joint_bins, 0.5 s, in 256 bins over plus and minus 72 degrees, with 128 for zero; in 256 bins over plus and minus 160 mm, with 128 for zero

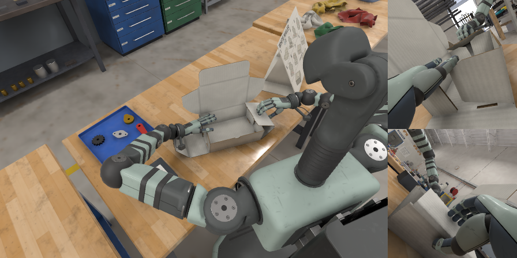R joints 109 67 37 106 -26 -45 -99, 440 -162 77, 12 73 -67, 12 66 74, 45, tips 13 11 105, 17 67 105, 3 68 105, -10 68 102. L joints 103 52 50 100 -3 -36 -82, 471 102 32, -16 -53 -83, -40 81 -44, 40, tips 57 -74 73, 28 -123 78, 5 -132 82, -19 -125 78. Torso joints 617. Base. Camera -116 311 814, 62 -17 -76, -34 -94 -7

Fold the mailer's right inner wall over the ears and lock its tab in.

135 126 127 132 135 133 128 141 128 128 128 128 128 128 128 128 128 128 128 128 126 128 131 127 129 129 124 129 128 128 128 128 128 128 128 128 128 128 128 128 128 128 128 128
